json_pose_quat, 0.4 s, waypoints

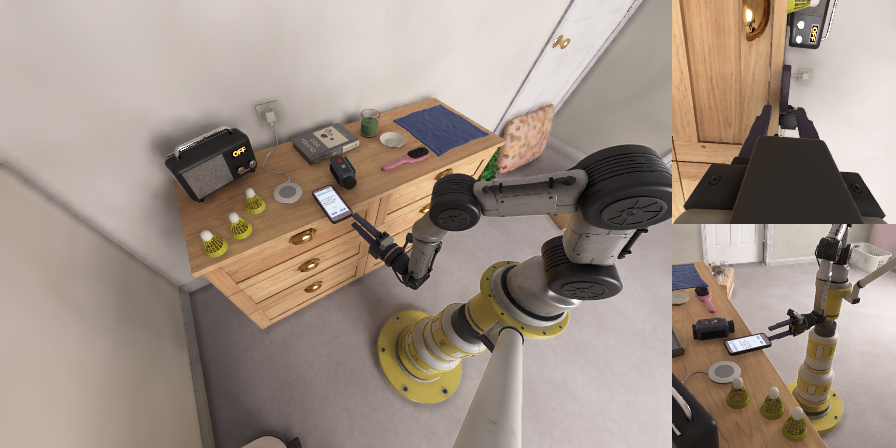R 413 175 7, 99 14 0, 0 0 100, 36. Camera 63 462 598, 51 -31 -80, -52 -86 0
{"arm": {"position": [0.413, 0.175, 0.007], "rotation": [0.463, 0.464, 0.533, 0.535], "gripper": 0.036}}

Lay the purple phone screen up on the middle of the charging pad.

{"arm": {"position": [0.451, 0.180, 0.009], "rotation": [0.464, 0.464, 0.532, 0.534]}}
